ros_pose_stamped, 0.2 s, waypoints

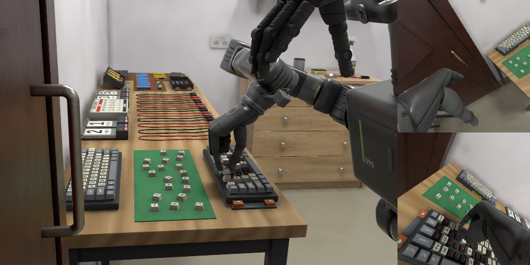R 466 -50 55, 0 0 -100, 100 -4 0, 2, tips 15 34 125, 16 58 126, 6 44 67, -10 41 60, -21 40 55. L 462 300 320, 0 0 -100, -100 0 0, 96, tips 15 12 123, 21 -106 124, 4 -106 125, -13 -107 122, -28 -104 102. Base. Camera 678 793 387, -17 -94 -29, -99 16 4
right_pose: {position: {x: 0.4662, y: -0.0502, z: 0.0545}, orientation: {x: -0.722, y: -0.691, z: -0.001, w: 0.001}}
right_gripper: {position: 0.0017}
right_thumb: {thumb_x: 0.0147, thumb_y: 0.0340, thumb_z: 0.1246}
right_index: {index_x: 0.0157, index_y: 0.0576, index_z: 0.1262}
right_middle: {middle_x: 0.0063, middle_y: 0.0440, middle_z: 0.0674}
right_ring: {ring_x: -0.0099, ring_y: 0.0412, ring_z: 0.0604}
right_little: {little_x: -0.0213, little_y: 0.0400, little_z: 0.0547}
left_pose: {position: {x: 0.4618, y: 0.2995, z: 0.3197}, orientation: {x: 0.707, y: -0.707, z: 0.000, w: 0.001}}
left_gripper: {position: 0.0960}
left_thumb: {thumb_x: 0.0151, thumb_y: 0.0120, thumb_z: 0.1231}
left_index: {index_x: 0.0211, index_y: -0.1057, index_z: 0.1242}
left_middle: {middle_x: 0.0040, middle_y: -0.1062, middle_z: 0.1253}
left_ring: {ring_x: -0.0125, ring_y: -0.1069, ring_z: 0.1215}
left_little: {little_x: -0.0281, little_y: -0.1044, little_z: 0.1022}
base: {forward: 0.0000, left: 0.0000, turn_left: 0.000}

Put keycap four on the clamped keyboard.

right_pose: {position: {x: 0.4665, y: -0.0510, z: 0.0530}, orientation: {x: -0.722, y: -0.692, z: -0.001, w: 0.001}}
right_gripper: {position: 0.0001}
right_thumb: {thumb_x: 0.0154, thumb_y: 0.0398, thumb_z: 0.1231}
right_index: {index_x: 0.0168, index_y: 0.0513, index_z: 0.1244}
right_middle: {middle_x: 0.0063, middle_y: 0.0439, middle_z: 0.0672}
right_ring: {ring_x: -0.0100, ring_y: 0.0414, ring_z: 0.0603}
right_little: {little_x: -0.0209, little_y: 0.0400, little_z: 0.0545}
left_pose: {position: {x: 0.4618, y: 0.2993, z: 0.3197}, orientation: {x: 0.707, y: -0.707, z: -0.001, w: 0.001}}
base: {forward: 0.0000, left: 0.0001, turn_left: 0.000}
